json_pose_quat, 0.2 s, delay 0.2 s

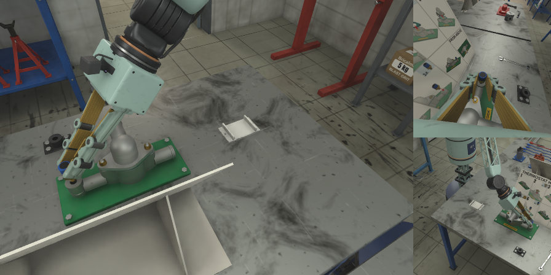R 995 -540 102, 69 13 -71, 17 -98 -1, 23. Camera 923 -121 538, -33 -60 -73, -88 47 2
{"arm": {"position": [0.995, -0.540, 0.102], "rotation": [0.036, -0.922, -0.079, -0.377], "gripper": 0.023}}

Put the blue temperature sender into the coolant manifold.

{"arm": {"position": [0.996, -0.539, 0.092], "rotation": [0.033, -0.921, -0.081, -0.380], "gripper": 0.000}}
